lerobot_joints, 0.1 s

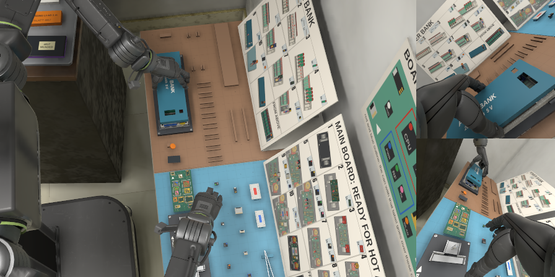R joints 93 49 -113 114 83 -33 1, 464 -93 932, 0 1 -100, 42 91 1, 81, tips 13 -10 103, 18 89 104, 3 90 105, -10 90 102, -24 88 86. L joints 95 78 -124 129 33 -48 75, 435 290 900, 0 -3 -100, -100 2 0, 73, tips 12 2 104, 20 -84 106, 5 -82 105, -9 -36 47, -18 -35 43. Torso joints 748. Base. Camera 417 -417 2140, 7 39 -92, 99 -16 1
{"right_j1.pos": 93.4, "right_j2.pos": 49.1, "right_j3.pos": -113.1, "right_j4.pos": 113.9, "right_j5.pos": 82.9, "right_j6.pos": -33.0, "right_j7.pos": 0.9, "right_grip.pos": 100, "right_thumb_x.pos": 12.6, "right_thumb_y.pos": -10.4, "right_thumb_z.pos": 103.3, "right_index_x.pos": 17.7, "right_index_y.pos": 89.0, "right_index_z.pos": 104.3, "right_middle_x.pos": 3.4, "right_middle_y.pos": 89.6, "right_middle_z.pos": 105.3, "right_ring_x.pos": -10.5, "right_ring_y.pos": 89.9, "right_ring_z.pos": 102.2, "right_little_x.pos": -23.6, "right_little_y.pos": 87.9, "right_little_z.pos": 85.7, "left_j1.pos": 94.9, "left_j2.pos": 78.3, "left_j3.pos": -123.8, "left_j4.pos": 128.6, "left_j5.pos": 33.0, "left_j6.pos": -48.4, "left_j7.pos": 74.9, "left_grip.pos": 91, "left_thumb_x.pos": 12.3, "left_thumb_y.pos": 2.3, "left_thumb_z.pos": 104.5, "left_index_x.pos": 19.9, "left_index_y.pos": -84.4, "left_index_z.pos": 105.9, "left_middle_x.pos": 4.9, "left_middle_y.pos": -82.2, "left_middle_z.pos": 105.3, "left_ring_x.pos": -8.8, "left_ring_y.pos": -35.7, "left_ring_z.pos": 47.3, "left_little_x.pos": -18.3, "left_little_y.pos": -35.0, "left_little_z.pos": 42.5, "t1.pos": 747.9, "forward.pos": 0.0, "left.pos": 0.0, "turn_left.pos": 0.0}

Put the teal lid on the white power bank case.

{"right_j1.pos": 93.4, "right_j2.pos": 49.1, "right_j3.pos": -113.0, "right_j4.pos": 113.9, "right_j5.pos": 82.9, "right_j6.pos": -33.0, "right_j7.pos": 0.9, "right_grip.pos": 100, "right_thumb_x.pos": 12.5, "right_thumb_y.pos": -10.3, "right_thumb_z.pos": 103.3, "right_index_x.pos": 17.8, "right_index_y.pos": 89.0, "right_index_z.pos": 104.3, "right_middle_x.pos": 3.3, "right_middle_y.pos": 89.6, "right_middle_z.pos": 105.3, "right_ring_x.pos": -10.6, "right_ring_y.pos": 89.9, "right_ring_z.pos": 102.2, "right_little_x.pos": -23.7, "right_little_y.pos": 87.8, "right_little_z.pos": 85.8, "left_j1.pos": 94.5, "left_j2.pos": 78.1, "left_j3.pos": -123.8, "left_j4.pos": 128.6, "left_j5.pos": 32.4, "left_j6.pos": -48.7, "left_j7.pos": 75.8, "left_grip.pos": 72, "left_thumb_x.pos": 12.5, "left_thumb_y.pos": -15.0, "left_thumb_z.pos": 105.0, "left_index_x.pos": 19.7, "left_index_y.pos": -78.7, "left_index_z.pos": 107.1, "left_middle_x.pos": 4.9, "left_middle_y.pos": -72.7, "left_middle_z.pos": 105.2, "left_ring_x.pos": -8.9, "left_ring_y.pos": -35.9, "left_ring_z.pos": 47.3, "left_little_x.pos": -18.0, "left_little_y.pos": -35.1, "left_little_z.pos": 42.4, "t1.pos": 747.9, "forward.pos": 0.0, "left.pos": 0.0, "turn_left.pos": 0.0}
